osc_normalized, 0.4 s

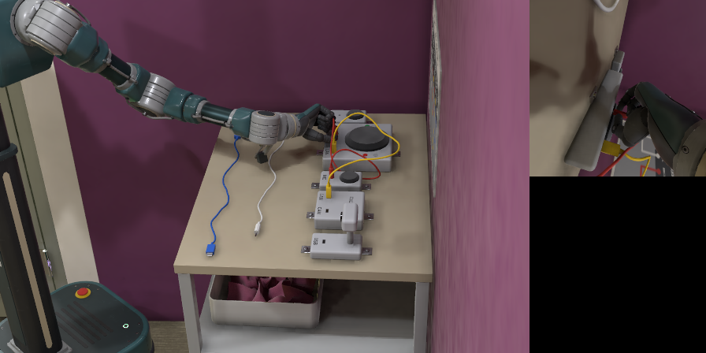R 576 -560 851, 58 -70 -41, 79 61 7, 0, tips 15 37 105, 18 57 108, 7 45 63, -10 43 56, -22 42 51. Base. Camera -860 -1865 1981, 56 63 -54, 72 -70 -6

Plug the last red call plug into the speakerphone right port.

[0.001, 0.001, 0.025, -0.028, 0.039, 0.001, 1.00, 0.000, 0.000, 0.000, 0.000, 0.000, 0.000, 0.000, 0.000, 0.000, 0.000, 0.000, 0.000, 0.000, 0.000, 0.000, 0.000, 0.000, 0.000]
